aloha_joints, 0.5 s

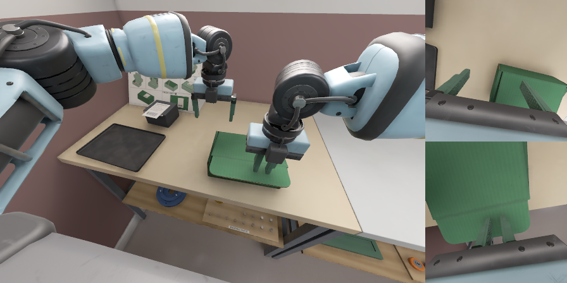R joints 142 25 -103 110 -71 80 -100, 436 -65 130, -1 2 -100, 1 -100 -2, 20. L joints 138 16 -105 69 -72 86 -129, 610 98 150, 4 0 -100, 2 -100 0, 110. Torso joints 381. Base. Head 12 45. Camera 203 17 436, 69 15 -71, 21 -98 0
[2.403, 0.280, -1.836, 1.203, -1.248, 1.502, -2.246, 1.00, 2.479, 0.431, -1.799, 1.913, -1.232, 1.389, -1.737, 0.18, 0.381, 0.000, 0.000, 0.000, 0.208, 0.785]

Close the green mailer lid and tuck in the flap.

[2.280, -0.044, -1.816, 0.797, -1.237, 1.537, -2.304, 1.00, 2.435, 0.430, -1.826, 1.942, -1.289, 1.348, -1.708, 0.18, 0.381, 0.000, 0.000, 0.000, 0.207, 0.785]
